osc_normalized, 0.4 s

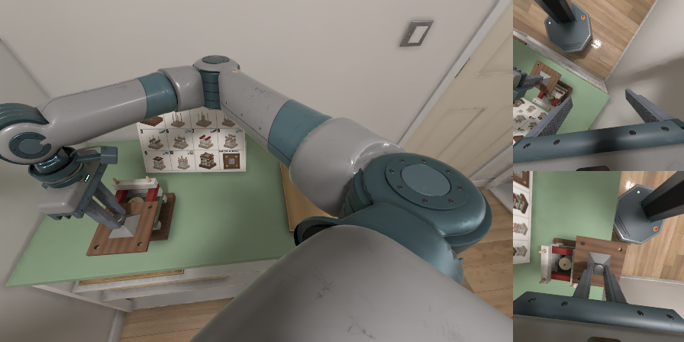R 513 8 1022, -1 -1 -100, -75 66 0, 25. L 562 292 1240, 0 0 -100, 0 100 0, 128. Base. Head -46 50. Camera 110 -53 1484, 44 -46 -77, -72 -70 0

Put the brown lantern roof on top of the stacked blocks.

[0.404, -0.158, -0.004, -0.001, 0.001, 0.007, 1.00, 0.000, 0.000, 0.000, 0.000, 0.000, 0.000, -1.00, 0.000, 0.000, 0.000, 0.000, 0.000]
